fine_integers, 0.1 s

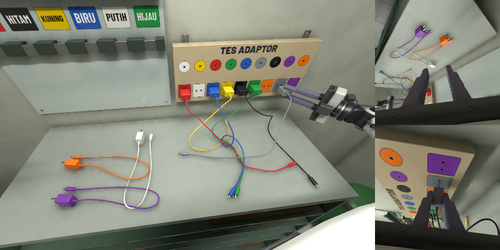R 521 -606 159, 90 44 1, 1 0 -100, 23. L 467 318 261, 38 -57 -73, 85 53 2, 40. Base. Head -22 43. Camera 147 -31 500, 68 -27 -68, -38 -93 0
52102,-60617,15934,-13869,8622,-8706,2277,46709,31834,26119,11824,21311,-4487,4042,0,0,0,-3850,7522

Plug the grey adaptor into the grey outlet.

52794,-60800,15939,-13866,8642,-8707,0,46711,31833,26121,11824,21309,-4491,4042,-1,-1,3,-3839,7521
